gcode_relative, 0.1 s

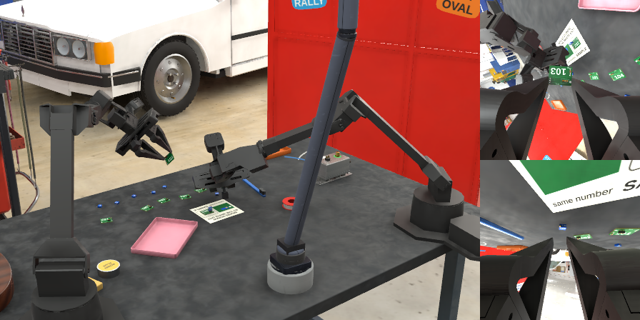R 464 -44 37, 74 -23 -63, 20 97 -12, 17. L 450 113 170, -20 -72 -66, 49 51 -71, 29. Camera -1039 641 783, 83 -42 -38, -45 -89 -1

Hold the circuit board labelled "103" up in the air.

T1 G91 G1 X-13.6 Y4.7 Z13.3 A-6.1 B2.9 C7.8 S13.9
T2 G91 G1 X-2.1 Y-12.0 Z-7.8 A-0.7 B0.0 C0.2 S23.9
